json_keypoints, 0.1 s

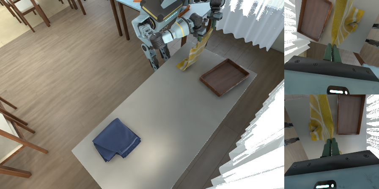R 498 -84 395, 19 21 -96, 98 1 19, 4. L 497 111 395, 18 -14 -97, -98 0 -18, 4. Base. Camera 1021 -1134 1404, -44 31 -84, 71 69 -11
{"right": {"points": [475.8, -109.4, 510.2, 486.2, -84.4, 392.6, 510.0, -84.0, 397.3]}, "left": {"points": [474.7, 127.8, 511.6, 484.6, 111.0, 392.6, 508.7, 111.0, 397.1]}, "base": [0.0, 0.0, 0.000]}

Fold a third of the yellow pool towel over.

{"right": {"points": [474.2, -111.8, 549.1, 491.2, -86.6, 432.4, 515.1, -86.3, 438.5]}, "left": {"points": [472.8, 125.1, 550.4, 489.7, 108.2, 432.2, 513.5, 108.3, 438.1]}, "base": [0.1, 0.0, 0.000]}
